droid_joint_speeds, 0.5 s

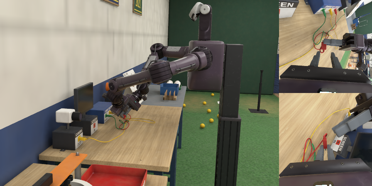R joints 95 22 -126 105 -15 -26 21, 514 65 97, 48 51 -71, 48 52 71, 11. L joints 76 56 -96 92 -44 36 101, 492 126 125, -7 -78 -62, -48 -52 71, 36. Torso joints 754. Base. Camera 106 1804 558, 17 -97 -18, -98 -18 2

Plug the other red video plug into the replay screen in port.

[-0.01, 0.10, -0.01, -0.24, 0.12, 0.82, -0.67, 1.00, -0.35, 0.34, 0.18, 0.60, 0.54, -0.81, 0.68, 0.67, -0.002, 0.000, 0.000, 0.000]
